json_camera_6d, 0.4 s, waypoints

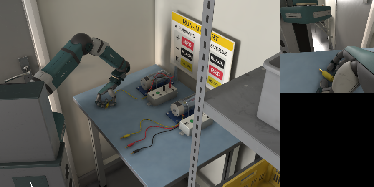R -173 75 1700, 14 99 -8, -99 13 -12, 15, tips 18 26 106, 18 68 107, 6 44 74. Base. Camera 1074, -3 -80 -60
{"arm": {"position": [-0.173, 0.075, 1.700], "rotation": [0.103, -0.099, -0.990, -0.985, 0.128, -0.115], "gripper": 0.015, "thumb": [0.018, 0.026, 0.106], "index": [0.018, 0.068, 0.107], "middle": [0.006, 0.044, 0.074]}, "base": [0.000, 0.000, 0.000]}

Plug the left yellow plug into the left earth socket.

{"arm": {"position": [-0.173, 0.076, 1.701], "rotation": [0.101, -0.097, -0.990, -0.985, 0.128, -0.113], "gripper": 0.007, "thumb": [0.018, 0.031, 0.107], "index": [0.018, 0.061, 0.108], "middle": [0.006, 0.044, 0.074]}, "base": [0.000, 0.000, 0.000]}
